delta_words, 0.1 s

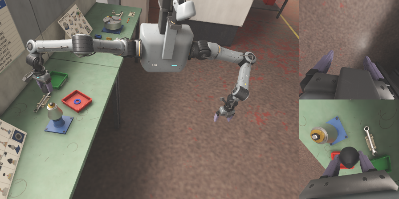R -579 901 910, 0 100 0, -92 0 38, 56. L 625 1126 909, 0 100 0, -100 0 -9, 94. Base. Camera 2043, 6 72 69, 100 -8 0

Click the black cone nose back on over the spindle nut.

R right 21 up 11 near 38 tipaway 0 close 10 L right 0 B500500500
